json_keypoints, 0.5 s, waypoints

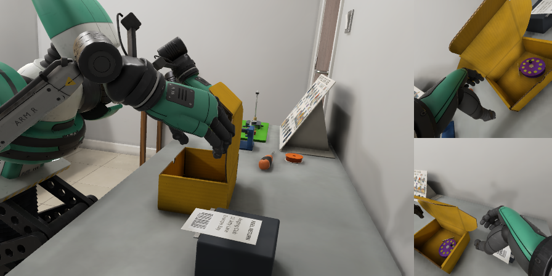R 579 -219 197, -1 65 -76, 98 17 13, 39, tips 15 20 124, 21 75 125, 4 74 125, -13 75 122, -27 77 109. L 511 109 138, 7 3 -100, -98 18 -6, 83, tips 15 2 124, 21 -96 126, 4 -97 125, -12 -96 122, -27 -93 108. Base. Camera 714 -755 344, -22 94 -26, 97 24 8
{"right": {"points": [580.3, -296.3, 288.7, 549.8, -223.6, 193.5, 607.8, -213.7, 200.9], "thumb": [14.5, 20.0, 124.1], "index": [21.1, 74.5, 125.2], "middle": [3.8, 73.9, 125.2], "ring": [-12.9, 74.9, 121.9], "little": [-27.1, 76.6, 109.4]}, "left": {"points": [502.8, 105.1, 257.3, 460.6, 118.1, 134.3, 562.0, 99.8, 141.0], "thumb": [15.1, 1.9, 124.3], "index": [21.2, -95.9, 125.6], "middle": [3.6, -96.9, 125.4], "ring": [-12.3, -96.2, 121.6], "little": [-27.0, -93.4, 107.6]}, "base": [0.0, 0.0, 0.000]}

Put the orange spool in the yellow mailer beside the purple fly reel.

{"right": {"points": [581.7, -295.9, 289.1, 550.2, -223.7, 193.7, 608.4, -213.7, 200.6], "thumb": [14.7, 19.7, 124.2], "index": [21.1, 74.0, 125.1], "middle": [3.8, 73.8, 125.1], "ring": [-12.9, 75.1, 121.9], "little": [-27.1, 76.1, 109.4]}, "left": {"points": [549.5, 204.9, 251.8, 505.1, 218.5, 130.2, 603.6, 197.0, 133.7], "thumb": [15.0, 1.6, 124.3], "index": [21.2, -94.9, 125.6], "middle": [3.6, -94.9, 125.4], "ring": [-12.3, -95.0, 121.5], "little": [-27.9, -96.3, 106.2]}, "base": [-0.1, 0.0, 0.000]}
